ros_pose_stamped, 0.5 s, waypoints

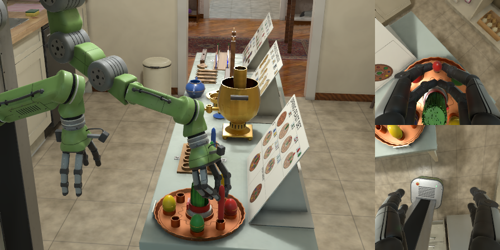R 312 -158 202, 4 6 -100, 14 -99 -5, 126, tips 18 -74 147, 18 74 147, -18 74 147, -18 -74 147. L 643 10 109, 42 -24 -87, -49 -87 0, 13, tips 18 13 146, 18 -16 146, -18 -6 143, -18 7 143. Base. Camera 950 -1197 869, -29 87 -40, 95 31 0
right_pose: {position: {x: 0.3124, y: -0.1581, z: 0.2015}, orientation: {x: -0.997, y: -0.068, z: -0.022, w: 0.026}}
right_gripper: {position: 0.1261}
right_thumb: {thumb_x: 0.0184, thumb_y: -0.0738, thumb_z: 0.1467}
right_index: {index_x: 0.0184, index_y: 0.0737, index_z: 0.1467}
right_middle: {middle_x: -0.0184, middle_y: 0.0737, middle_z: 0.1467}
right_ring: {ring_x: -0.0184, ring_y: -0.0737, ring_z: 0.1467}
left_pose: {position: {x: 0.6427, y: 0.0097, z: 0.1086}, orientation: {x: 0.936, y: -0.247, z: 0.242, w: 0.064}}
left_gripper: {position: 0.0130}
left_thumb: {thumb_x: 0.0184, thumb_y: 0.0135, thumb_z: 0.1464}
left_index: {index_x: 0.0184, index_y: -0.0155, index_z: 0.1463}
left_middle: {middle_x: -0.0184, middle_y: -0.0062, middle_z: 0.1433}
left_ring: {ring_x: -0.0184, ring_y: 0.0068, ring_z: 0.1430}
base: {forward: 0.0000, left: 0.0000, turn_left: 0.000}

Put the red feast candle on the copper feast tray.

right_pose: {position: {x: 0.3120, y: -0.1577, z: 0.2017}, orientation: {x: -0.997, y: -0.068, z: -0.022, w: 0.026}}
right_index: {index_x: 0.0184, index_y: 0.0736, index_z: 0.1467}
right_middle: {middle_x: -0.0184, middle_y: 0.0736, middle_z: 0.1467}
left_pose: {position: {x: 0.6418, y: 0.0099, z: 0.1048}, orientation: {x: 0.936, y: -0.247, z: 0.244, w: 0.064}}
left_gripper: {position: 0.0003}
left_thumb: {thumb_x: 0.0184, thumb_y: 0.0039, thumb_z: 0.1426}
left_index: {index_x: 0.0184, index_y: -0.0017, index_z: 0.1413}
left_middle: {middle_x: -0.0184, middle_y: -0.0024, middle_z: 0.1411}
left_ring: {ring_x: -0.0184, ring_y: 0.0026, ring_z: 0.1409}
base: {forward: -0.0002, left: -0.0003, turn_left: 0.000}
